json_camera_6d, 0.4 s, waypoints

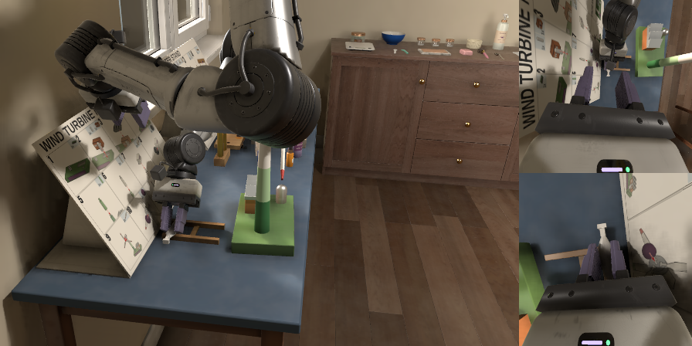R -189 116 1042, -11 96 -24, -99 -9 11, 19. L -236 -107 880, 13 43 89, 97 11 -19, 38. Base. Camera 581, 3 -90 -43
{"right": {"position": [-0.189, 0.116, 1.042], "rotation": [-0.085, -0.254, -0.963, -0.990, -0.086, 0.110], "gripper": 0.019}, "left": {"position": [-0.236, -0.107, 0.880], "rotation": [0.184, -0.897, 0.403, 0.975, 0.114, -0.192], "gripper": 0.038}, "base": [0.000, 0.000, 0.000]}

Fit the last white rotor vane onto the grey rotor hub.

{"right": {"position": [-0.177, 0.080, 1.041], "rotation": [-0.034, -0.219, -0.975, -0.994, -0.092, 0.055], "gripper": 0.010}, "left": {"position": [-0.236, -0.107, 0.880], "rotation": [0.184, -0.897, 0.403, 0.975, 0.114, -0.192], "gripper": 0.038}, "base": [0.000, 0.000, 0.000]}
